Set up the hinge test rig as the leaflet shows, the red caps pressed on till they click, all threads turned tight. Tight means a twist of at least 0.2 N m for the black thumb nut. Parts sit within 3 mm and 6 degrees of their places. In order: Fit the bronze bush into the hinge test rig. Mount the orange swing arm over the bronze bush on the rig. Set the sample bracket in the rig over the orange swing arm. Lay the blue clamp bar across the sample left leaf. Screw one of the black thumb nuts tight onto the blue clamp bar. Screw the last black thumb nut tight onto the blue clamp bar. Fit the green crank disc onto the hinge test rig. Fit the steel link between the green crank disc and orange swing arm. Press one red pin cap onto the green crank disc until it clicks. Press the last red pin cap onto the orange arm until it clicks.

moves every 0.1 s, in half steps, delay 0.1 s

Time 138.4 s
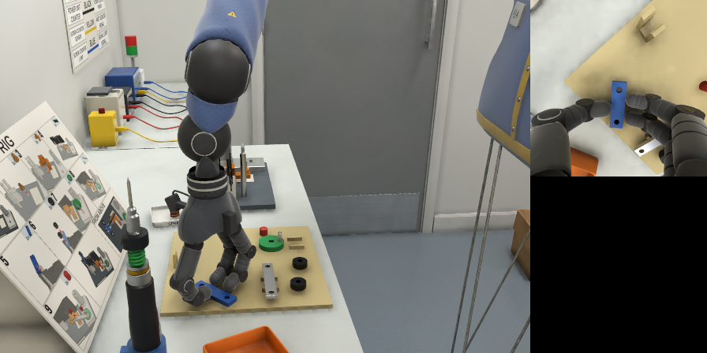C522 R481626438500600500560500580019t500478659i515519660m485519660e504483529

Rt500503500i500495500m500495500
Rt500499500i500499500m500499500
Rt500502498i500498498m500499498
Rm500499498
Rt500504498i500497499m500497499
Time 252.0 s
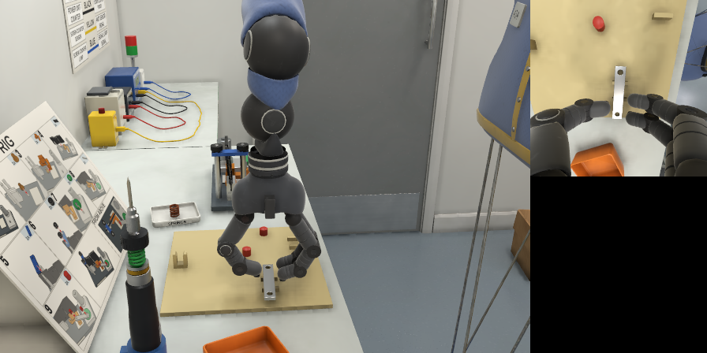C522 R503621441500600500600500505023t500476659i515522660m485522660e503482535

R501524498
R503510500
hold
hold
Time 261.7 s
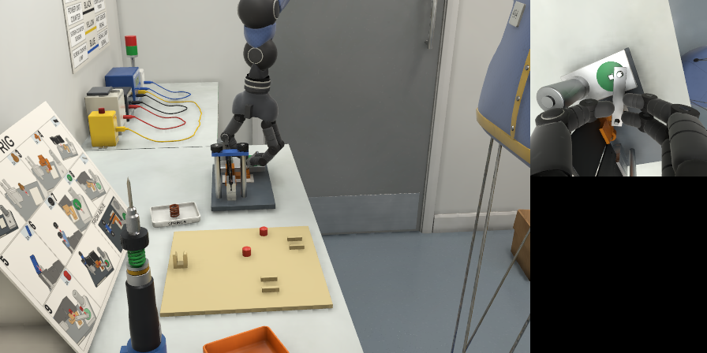C522 R491617565489599504593512467010t500482659i515515661m485515660e536485651

hold
R503498500
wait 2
Rt500504498i500497499m500498499
R501496498t500501500i500499500m500499500
Rt500498500i500502500m500502500
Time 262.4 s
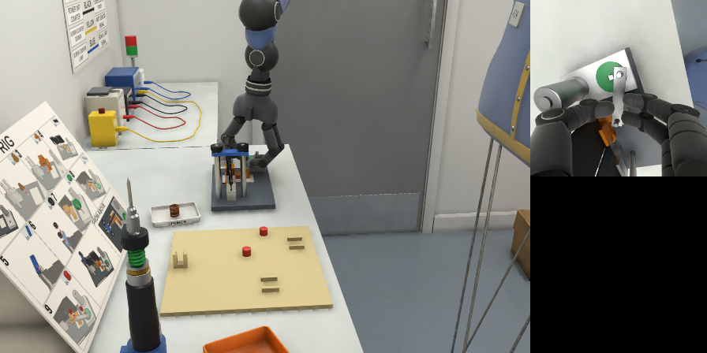C522 R491618566488599505593513467010t500482659i515515661m485515661e536485651

R501494498t500497500i500503500m500503500
hold
R502492497
R501476498t500498500
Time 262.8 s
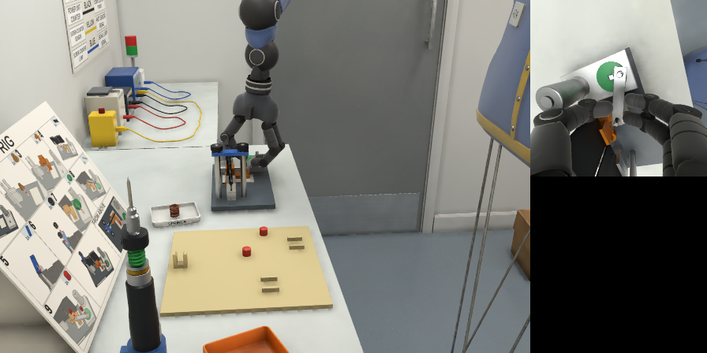C522 R491617565488599505593513467015t500480659i515518661m485518661e536485651

R501454498t500499500i500501500
R501422498t500501500
R502396494e522446507
R503392472t500501499i500500499e510438490
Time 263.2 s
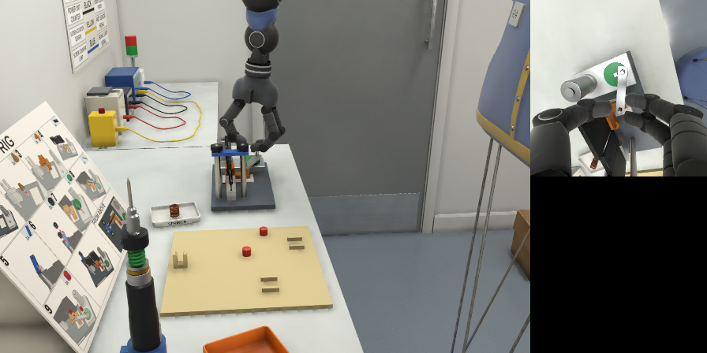C522 R491602565487599504593513466016t500480659i515519661m485518661e540476653

R502402447t500499499i500502499m500502499e489442467
R500434413501500496500e459458437
R500470386499500494500m500502500e439476415
R500496376499500494500e430492403
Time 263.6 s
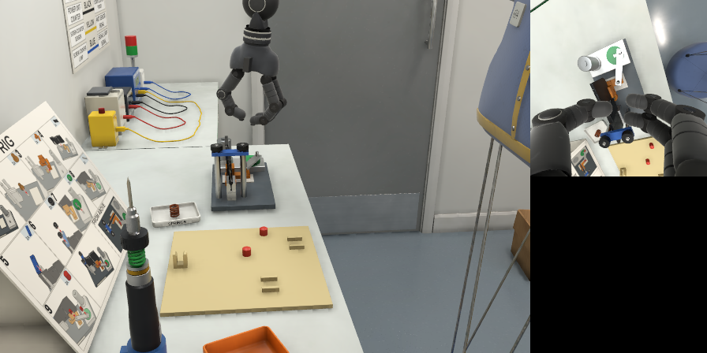C522 R491588548489599504593512466018t500479658i515520660m485520660e533466640

R502504374499498494500e431500401
R504508374498498493500e437506401
R505510376496500495500e442512400
R504512378496500495500e448516402
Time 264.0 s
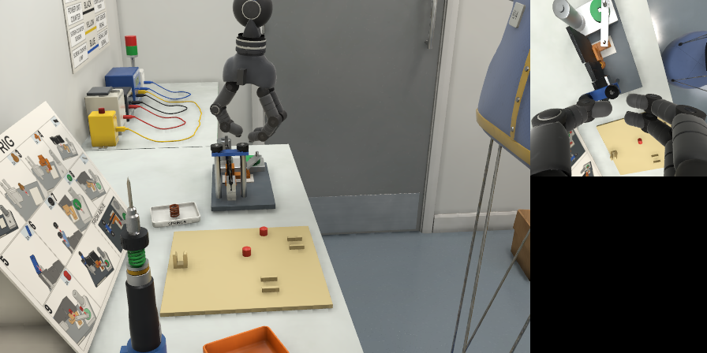C522 R491590521494600503594507466019t500479658i515520660m485520660e518466616

R502512377496498495500e452518397
R502514377498498496500e456522398
R503514375498500496500e460524396
R504522381496500495500e466530398
